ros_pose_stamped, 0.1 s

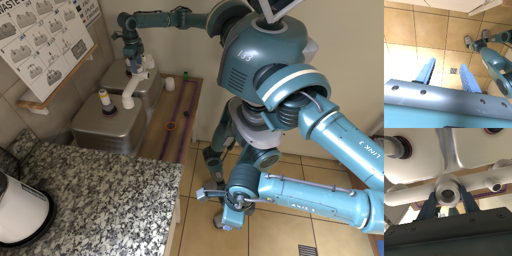R 417 -370 318, -1 2 -100, -43 -90 -1, 49. L 246 376 300, 0 -1 -100, -52 -85 0, 53. Base. Camera 416 544 927, -19 -62 -77, -96 27 2
right_pose: {position: {x: 0.4168, y: -0.3703, z: 0.3182}, orientation: {x: -0.975, y: 0.222, z: 0.008, w: 0.007}}
right_gripper: {position: 0.0493}
left_pose: {position: {x: 0.2461, y: 0.3762, z: 0.3004}, orientation: {x: 0.963, y: -0.270, z: 0.001, w: 0.002}}
left_gripper: {position: 0.0533}
base: {forward: 0.0000, left: 0.0000, turn_left: 0.000}

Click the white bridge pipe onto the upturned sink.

right_pose: {position: {x: 0.4452, y: -0.3836, z: 0.3592}, orientation: {x: -0.975, y: 0.222, z: -0.022, w: 0.003}}
right_gripper: {position: 0.0393}
left_pose: {position: {x: 0.2462, y: 0.3763, z: 0.3003}, orientation: {x: 0.963, y: -0.270, z: 0.001, w: 0.002}}
base: {forward: 0.0000, left: -0.0001, turn_left: 0.000}
